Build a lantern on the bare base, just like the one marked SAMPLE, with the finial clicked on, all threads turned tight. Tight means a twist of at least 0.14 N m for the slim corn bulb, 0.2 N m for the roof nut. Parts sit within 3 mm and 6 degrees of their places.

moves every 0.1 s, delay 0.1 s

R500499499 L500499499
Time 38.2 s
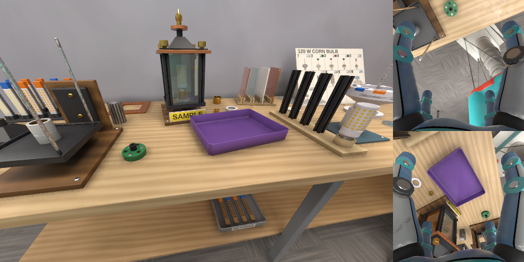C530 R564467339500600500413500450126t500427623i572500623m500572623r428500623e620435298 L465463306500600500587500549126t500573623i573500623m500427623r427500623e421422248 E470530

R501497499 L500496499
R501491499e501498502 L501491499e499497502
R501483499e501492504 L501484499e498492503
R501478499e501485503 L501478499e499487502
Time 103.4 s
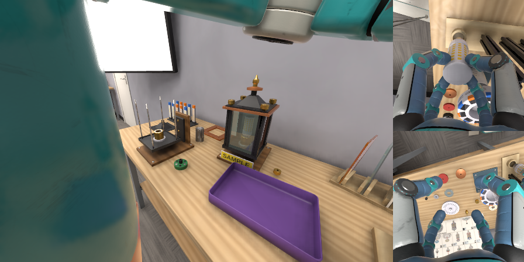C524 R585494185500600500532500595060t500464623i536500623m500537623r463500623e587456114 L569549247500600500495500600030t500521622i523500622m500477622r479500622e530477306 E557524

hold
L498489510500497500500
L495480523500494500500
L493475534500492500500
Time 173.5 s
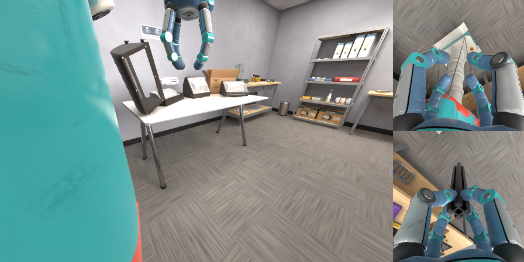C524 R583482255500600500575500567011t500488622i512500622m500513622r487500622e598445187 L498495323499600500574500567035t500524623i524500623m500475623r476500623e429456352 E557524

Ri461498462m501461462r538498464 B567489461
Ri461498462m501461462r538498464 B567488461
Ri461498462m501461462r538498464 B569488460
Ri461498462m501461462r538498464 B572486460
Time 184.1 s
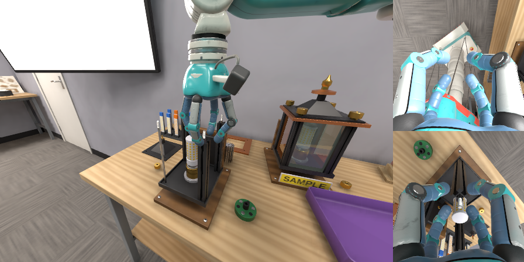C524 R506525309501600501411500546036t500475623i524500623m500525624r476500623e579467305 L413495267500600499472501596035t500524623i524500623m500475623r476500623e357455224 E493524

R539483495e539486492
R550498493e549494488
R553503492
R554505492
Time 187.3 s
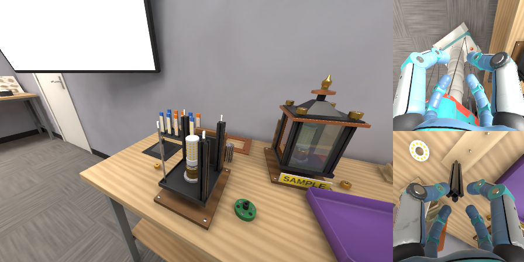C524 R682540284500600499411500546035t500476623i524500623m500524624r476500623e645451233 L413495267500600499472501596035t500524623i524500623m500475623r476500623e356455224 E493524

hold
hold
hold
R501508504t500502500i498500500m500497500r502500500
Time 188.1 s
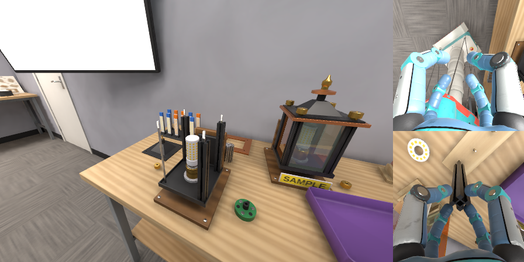C524 R682549286500600499411500546023t500481623i518500624m500518624r481500623e645455238 L413495267500600499472501596035t500524623i524500623m500475623r476500623e357455224 E493524

Rt500505500i494500500m500494500r506500500
R500499499t500505500i494500500m500494500r506500500
Rt500505499i493500499r506500499
Rt500507497i488500494m500488494r511500495
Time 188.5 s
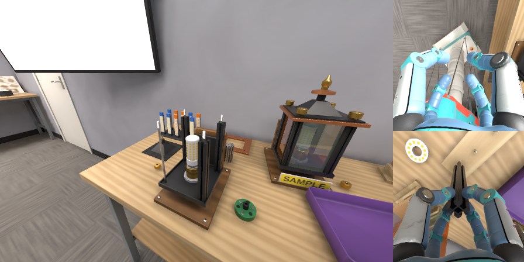C524 R682549286500600499411500546017t500485624i515500625m500515625r485500624e646455238 L413495267500600499472501596035t500524623i524500623m500475623r476500623e357455224 E493524

Rt500519488i471500480m500471479r528500481
Rt500529477i460500462m500460461r539500463
R500497500t500531474i459500457m500459457r541500458
R500492500t500529475i459500458m500459458r540500460
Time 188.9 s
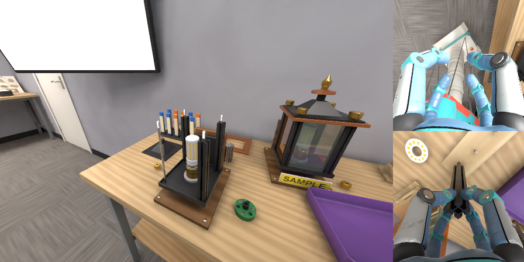C524 R682549286500600499411500546012t500488622i512500623m500512623r487500622e646455238 L413495267500600499472501596035t500524623i524500623m500475623r476500623e357455224 E493524

R500487499t500529476i460500459m500460459r539500461
R500483499m500460460r539500462
R500480500t500528477
R501480500
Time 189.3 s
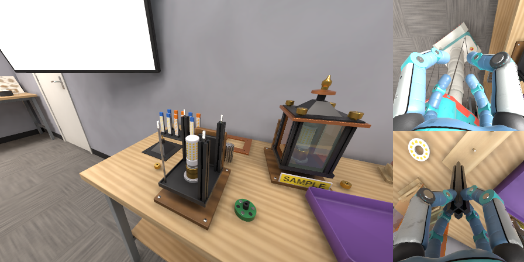C524 R682543286500600500411500546011t500488622i512500623m500512623r487500622e645453236 L413495267500600499472501596035t500524623i524500623m500475623r476500623e357455224 E493524

R500481499
R500488499
hold
R500499500
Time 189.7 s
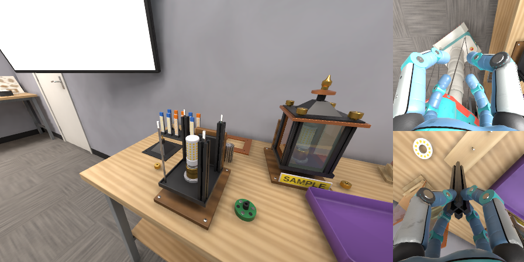C524 R683538286500600500411500546011t500488622i512500623m500512623r487500622e645451234 L413495267500600499472501596035t500524623i524500623m500475623r476500623e357455224 E493524

hold
hold
hold
R486494502500503500500
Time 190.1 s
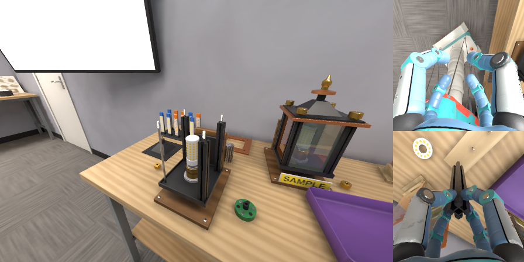C524 R682538286500600499412500547011t500488622i512500623m500512623r487500622e645451234 L413495267500600499472501596035t500524623i524500623m500475623r476500623e356455224 E493524

R470489505500506500500
R460485506501509500500
R453484507500511500500
R450484508500511500500
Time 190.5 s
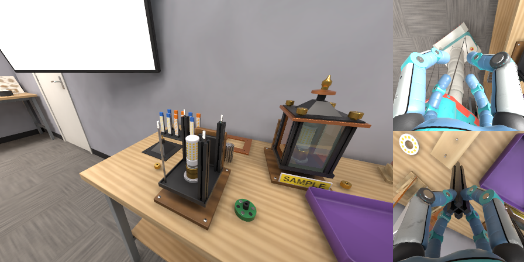C524 R663532290500600500419500559011t500488622i512500623m500512623r487500622e644446228 L413495267500600499472501596035t500524623i524500623m500475623r476500623e357455224 E493524

R450484509500511500500e499497492
R450483509500511501500
R450484508500511501500
R450484508500512500500
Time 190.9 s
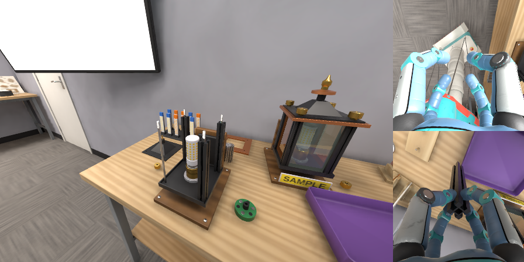C524 R641525294500600500430500572011t500488622i512500623m500512623r487500622e643445226 L413495267500600499472501596035t500524623i524500623m500475623r476500623e357455224 E493524

R450484508500512500500
R449484508500511501500
R450484508500511501500
R450483509500511500500
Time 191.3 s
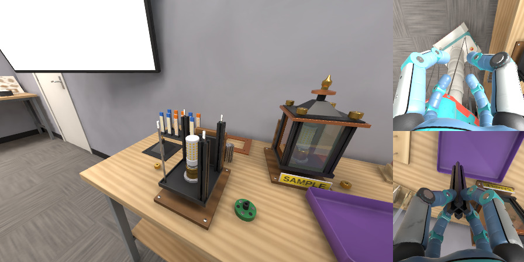C524 R621519298500600500442500581011t500488622i512500623m500512623r487500622e643446231 L413495267500600499472501596035t500524623i524500623m500475623r476500623e357455224 E493524

R450483509500511500500
R450484509500512501500
R450484509500512501500
R450484508500511500500
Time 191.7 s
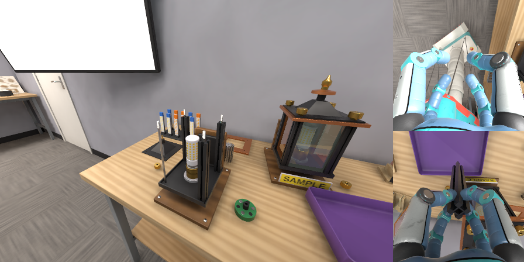C524 R599513302500600500456500590011t500488622i512500623m500512623r487500622e643451245 L413495267500600499472501596035t500524623i524500623m500475623r476500623e357455224 E493524

R449484508501511500500e488507543
R449484508501511501500e483504544
R450483508500512501500
R450483509500512501500
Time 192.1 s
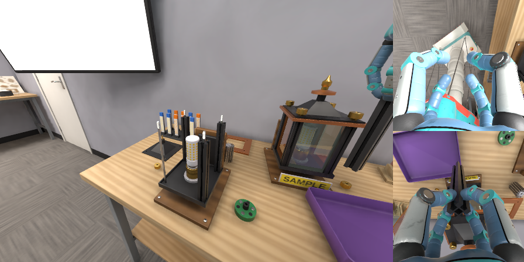C524 R576506306500600500472500596011t500488622i512500623m500512623r487500622e636454264 L413495267500600499472501596035t500524623i524500623m500475623r476500623e357455224 E493524

R449483509500511501500
R449484508500511500500
R450484508500511500500
R450483508500511501500e459491533
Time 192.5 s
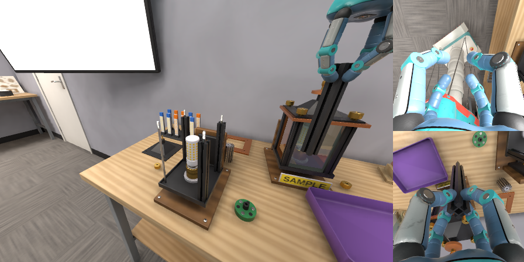C524 R551499311500600500491500600011t500488622i512500623m500512623r487500622e621454284 L413495267500600499472501596035t500524623i524500623m500475623r476500623e357455224 E493524

R450483508500512501500
R450483508501511500500
R450484508501511500500
R450484508500511501500
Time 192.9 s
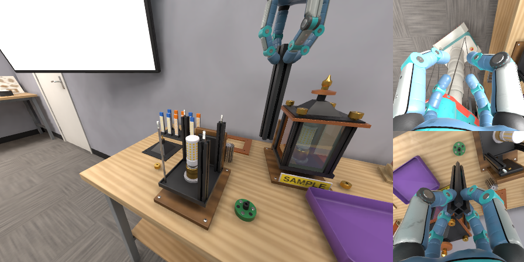C524 R529492315501600500509500600011t500488622i512500623m500512623r487500622e600449296 L413495267500600499472501596035t500524623i524500623m500475623r476500623e357455224 E493524

R450484507500511501500
R450484507501511500500
R449485508501511500500
R449488508500511501500
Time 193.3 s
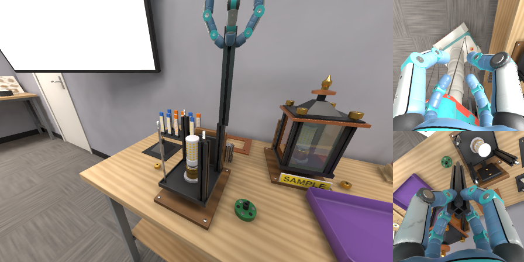C524 R506486319501600500526500597011t500488622i512500623m500512623r487500622e578445301 L413495267500600499472501596035t500524623i524500623m500475623r476500623e357455224 E493524

R449491508500511501500
R449495508501511500500
R450497507501511500500e445497491
R459498506500509501500e455498489
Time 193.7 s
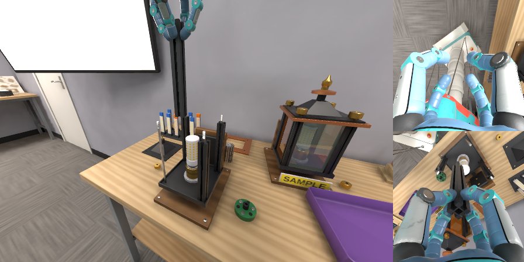C524 R486484322501600500540500592011t500488622i512500623m500512623r487500622e553444299 L413495267500600499472501596035t500524623i524500623m500475623r476500623e357455224 E493524

R470499505501507501500
R484499503
Rt500528478i460501458m500460459r539501462
hold
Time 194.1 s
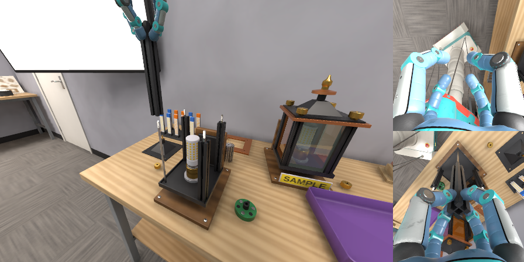C524 R477484324501600501546499589011t500488622i512500623m500512623r487500622e543444296 L413495267500600499472501596035t500524623i524500623m500475623r476500623e357455224 E493524

R501498499
R500499499
R500504499
R500509499
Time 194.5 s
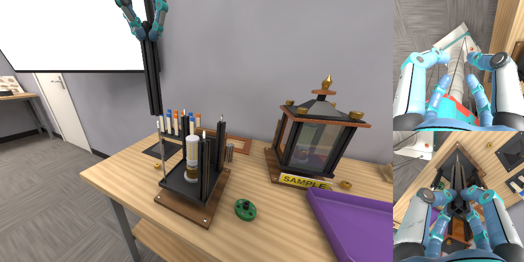C524 R477485324500600501545499589011t500488622i512500623m500512623r487500622e544444296 L413495267500600499472501596035t500524623i524500623m500475623r476500623e357455224 E493524

R501508499
R500505499
R500504499
R500504499
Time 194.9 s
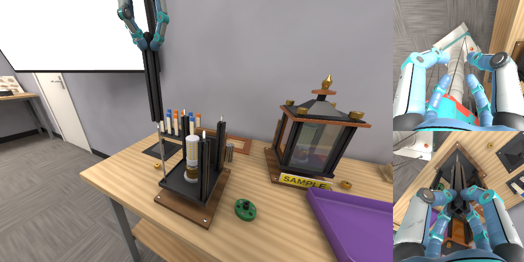C524 R477489324500600501545499589011t500488622i512500623m500512623r487500622e544446297 L413495267500600499472501596035t500524623i524500623m500475623r476500623e357455224 E493524

hold
hold
hold
R500513499
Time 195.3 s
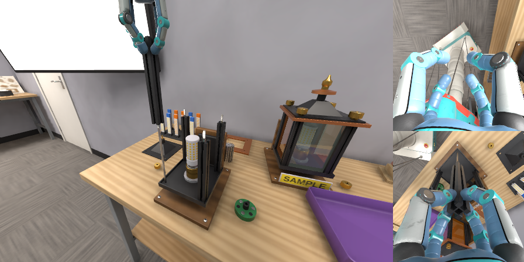C524 R477490324500600501545499589011t500488622i512500623m500512623r487500622e544447297 L413495267500600499472501596035t500524623i524500623m500475623r476500623e357455224 E493524

R500528499
R500538499
R500542499i460501458r539501462e505519506
R500545499i460501458r539501462
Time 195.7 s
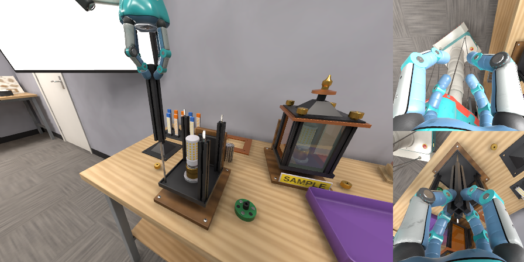C524 R477506324500600501545499589011t500488622i512500623m500512623r487500622e546454300 L413495267500600499472501596035t500524623i524500623m500475623r476500623e357455224 E493524

R500545499i460501458r539501462
R500545499i460501458r539501462
R500543500i460501458r539501462
R500537500i460501458r539501462
